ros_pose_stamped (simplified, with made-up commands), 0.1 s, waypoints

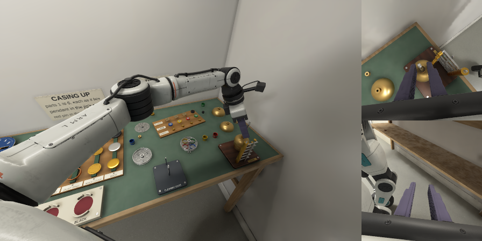R 244 -161 702, 13 88 -46, 99 -14 0, 30. L 610 -84 976, 8 -47 -88, -99 -17 0, 25. Base. Camera 150 31 1362, 72 28 -64, 36 -93 0
right_pose: {position: {x: 0.2436, y: -0.1607, z: 0.7021}, orientation: {x: -0.645, y: -0.558, z: -0.395, w: 0.341}}
right_gripper: {position: 0.0299}
left_pose: {position: {x: 0.6095, y: -0.0843, z: 0.9763}, orientation: {x: 0.742, y: -0.624, z: 0.188, w: 0.157}}
left_gripper: {position: 0.0247}
base: {forward: 0.0000, left: 0.0000, turn_left: 0.000}

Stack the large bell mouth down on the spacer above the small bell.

right_pose: {position: {x: 0.2440, y: -0.1603, z: 0.7027}, orientation: {x: -0.645, y: -0.559, z: -0.395, w: 0.341}}
left_pose: {position: {x: 0.6131, y: -0.0699, z: 1.0467}, orientation: {x: 0.741, y: -0.624, z: 0.190, w: 0.161}}
base: {forward: 0.0000, left: -0.0001, turn_left: 0.000}
